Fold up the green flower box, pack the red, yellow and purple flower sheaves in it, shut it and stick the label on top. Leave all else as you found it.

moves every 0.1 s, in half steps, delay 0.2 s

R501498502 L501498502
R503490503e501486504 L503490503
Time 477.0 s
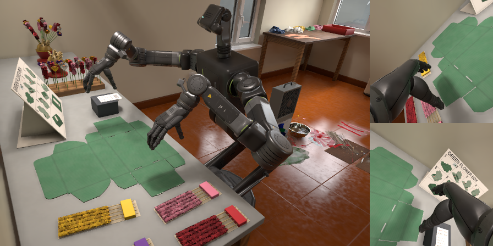C530 R417620522500600500410500456096t515488623i521606624m504606625r487607622l472604602e445606604 L494631442500600500590500544096t515512623i521394624m504394625r487393622l472396602e577617416

R503472503e508458510 L503474503e496492506
R504452505499500503500e513430514 L503454503499500503500e497478510
R504440505e517420513 L503442503e494470513
R503440503e518424509 L503440503e491466511
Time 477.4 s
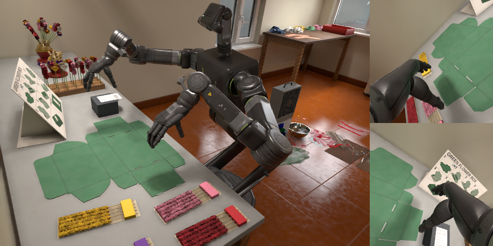C530 R417615522500600500410500456096t515488623i521606624m504606625r487607622l472604602e446599605 L494626442499600500590500544096t515512623i521394624m504394625r487393622l472396602e577615417

R501446502e516432505 L501446502e491466511
R498456501e516438503 L498454501e498464511
R500460500e514440504 L498458501e498466511
R498464501e514442504 L499462503e498468511
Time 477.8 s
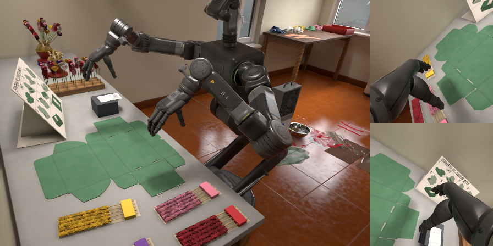C530 R417605522499600500410499456096t515488623i521606624m504606625r487607622l472604602e449585607 L495616442499600500590501544096t515512623i521394624m504394625r487393622l472396602e576608420

R500478500499500498500e512454504 L501476502499500498500e502478512
R498494501e507476502 L500492500e501492508
hold
R501502502
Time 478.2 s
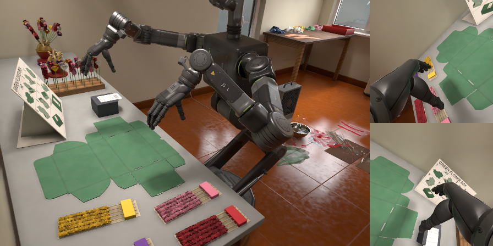C530 R417600522500600500410500456096t515488623i521606624m504606625r487607622l472604602e452576607 L495611442500600500590500544096t515512623i521394624m504394625r487393622l472396602e576603422

hold
hold
hold
B492497508
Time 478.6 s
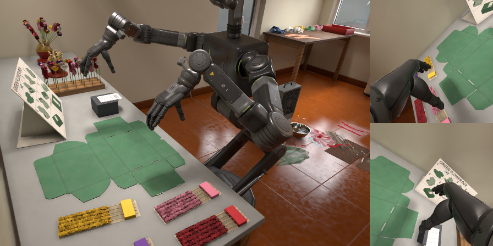C530 R416601521501600500410500456096t515488623i521606624m504606625r487607622l472604602e452576607 L494611442500600500590500544096t515512623i521394624m504394625r487393622l472396602e576604422

B478492521
B464485536
B456481544
B455481546
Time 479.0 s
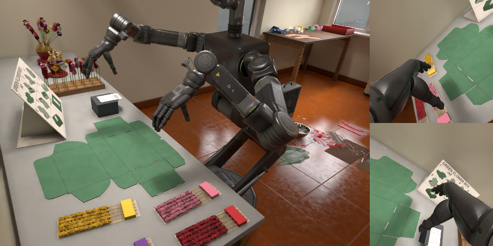C530 R423601519501600500413501451096t515488623i521606624m504606625r487607622l472604602e454576608 L505612444500600500587499549096t515512623i521394624m504394625r487393622l472396602e589604428

B462484538
L492504494502500499500 B475490524
hold
L491504492
